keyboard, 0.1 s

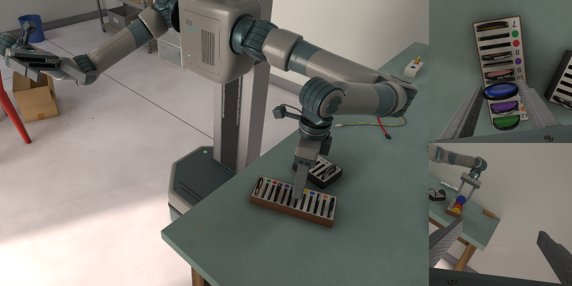R -409 410 808, 80 7 -60, -53 -40 -75, 128. L 225 607 601, 0 100 0, 38 0 92, 59. Camera 691, 0 62 79, 100 -1 0

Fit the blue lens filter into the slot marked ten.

L> f2 x10
